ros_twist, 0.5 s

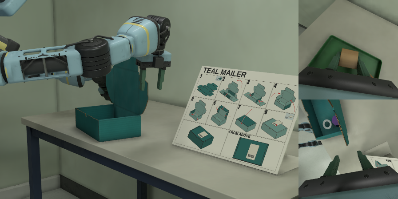R 645 -215 982, -3 17 -98, 100 1 -3, 56. L 752 332 812, 56 32 -76, 50 -86 0, 44. Base. Camera -60 -1662 1235, 43 89 -18, 90 -44 -1

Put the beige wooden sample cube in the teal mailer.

right_twist: {linear: {x: 0.000, y: 0.000, z: 0.000}, angular: {x: 0.00, y: 0.00, z: 0.00}}
right_gripper: {position: 0.056}
left_twist: {linear: {x: -0.126, y: -0.054, z: 0.141}, angular: {x: -0.01, y: 0.05, z: -0.18}}
left_gripper: {position: 0.034}
cmd_vel: {linear: {x: 0.000, y: 0.000}, angular: {z: 0.000}}
